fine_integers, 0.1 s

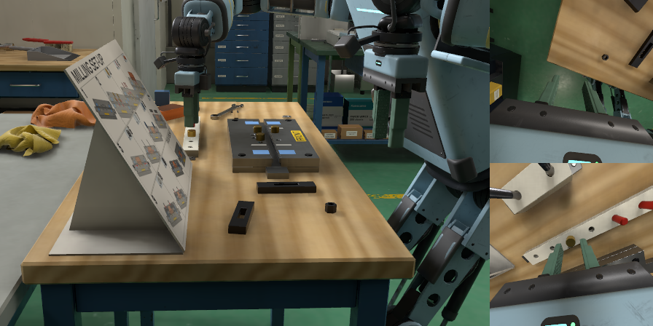R 523 -181 57, 0 0 -100, -40 -92 0, 33. L 301 404 163, 0 0 -100, 0 -100 0, 44. Base. Camera 688 1178 375, -20 -93 -30, -98 21 2
52286,-18063,5742,-30724,6468,-39,3342,30091,40428,16253,-31386,9,12,4434,0,0,0

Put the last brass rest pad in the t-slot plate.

52309,-17966,5142,-30727,6469,-54,3342,30101,40404,16275,-31387,7,16,4434,4,1,1
